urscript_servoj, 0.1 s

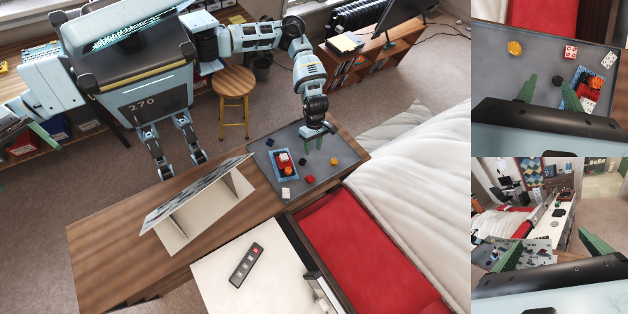R joints 57 79 20 141 -91 72 33, 387 -299 489, 86 39 -34, 42 -91 2, 110. L joints 119 79 -115 97 -99 49 18, 515 505 95, 41 -3 -91, -6 -100 0, 48. Torso joints 444. Base. Camera 775 -24 896, -42 24 -87, 48 88 1
servoj([0.9883, 1.3719, 0.3477, 2.4598, -1.5821, 1.2628, 0.5747]) # right
rq_move(0) # right
servoj([2.0798, 1.3769, -1.9985, 1.6973, -1.7192, 0.8581, 0.3218]) # left
rq_move(143) # left
set_torso([0.444])
set_base([0.000, 0.000, 0.0000])

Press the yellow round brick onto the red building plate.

servoj([0.9893, 1.3741, 0.3452, 2.4593, -1.5822, 1.2605, 0.5753]) # right
servoj([2.0554, 1.3314, -2.0048, 1.5173, -1.6695, 0.8035, 0.3083]) # left
set_base([0.000, 0.000, -0.0002])
